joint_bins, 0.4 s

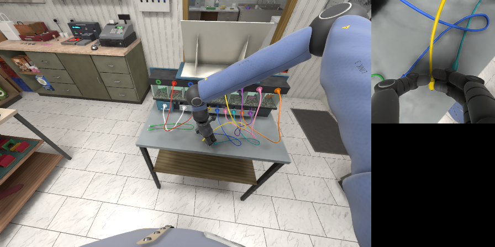R joints 103 13 -124 114 -70 -9 -30, 664 -51 20, 18 -21 -96, -78 -63 -1, 3, tips 0 -17 159, 15 6 160, -15 12 161. Torso joints 742. Base. Camera 137 7 707, 68 9 -73, 13 -99 0

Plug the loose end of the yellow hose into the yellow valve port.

136 132 133 132 124 135 127 0 128 128 128 128 127 127 128 127 128 128 128 128 128
